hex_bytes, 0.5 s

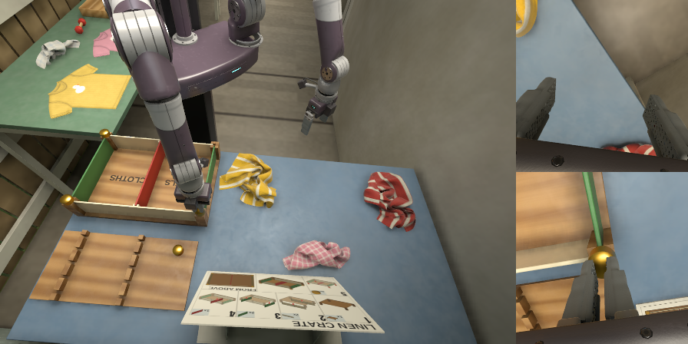R -147 711 330, -1 100 1, 100 1 -6, 12. L 248 621 634, 0 100 0, 75 0 66, 94. Base. Camera 1644, 5 83 55, 100 -6 0

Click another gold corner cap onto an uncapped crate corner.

80580382D800800800DF4800800800800800800000800800800
